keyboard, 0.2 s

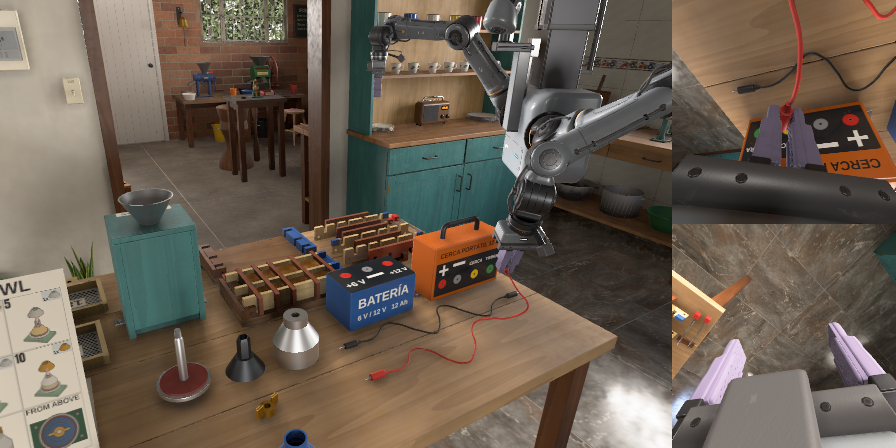R 169 223 1903, 0 100 0, 11 0 99, 94. L 413 513 985, -5 95 30, -100 -3 -8, 12. Base. Camera 638, 1 38 92, 100 -1 0

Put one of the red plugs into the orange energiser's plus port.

L> a19 r1 w7 i2 q12 j1 x12
